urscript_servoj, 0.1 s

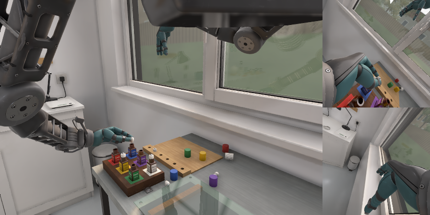R joints 58 8 -43 79 20 -90 39, 672 -45 421, 0 0 -100, 100 1 0, 96, tips 15 -12 123, 21 106 124, 4 106 125, -13 107 122. L joints 14 35 -41 59 139 -60 -39, 433 170 107, -37 -90 -25, -93 37 4, 2, tips 15 -34 124, 16 -59 126, 7 -44 66, -10 -42 59. Torso joints 492. Camera -325 234 432, 93 -25 -27, -26 -96 -3
servoj([1.0121, 0.1446, -0.7458, 1.3812, 0.3543, -1.5650, 0.6774]) # right
rq_move(0) # right
set_thumb([0.015, -0.012, 0.123]) # right
set_index([0.021, 0.106, 0.124]) # right
set_middle([0.004, 0.106, 0.125]) # right
set_ring([-0.013, 0.107, 0.122]) # right
servoj([0.2505, 0.6112, -0.7135, 1.0218, 2.4260, -1.0558, -0.6854]) # left
rq_move(249) # left
set_thumb([0.015, -0.034, 0.124]) # left
set_index([0.016, -0.059, 0.126]) # left
set_middle([0.007, -0.044, 0.066]) # left
set_ring([-0.010, -0.042, 0.059]) # left
set_torso([0.492])

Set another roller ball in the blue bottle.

servoj([0.2646, 0.5839, -0.7110, 0.9653, 2.4333, -1.0902, -0.7023]) # left
rq_move(255) # left
set_thumb([0.016, -0.040, 0.123]) # left
set_index([0.016, -0.053, 0.124]) # left
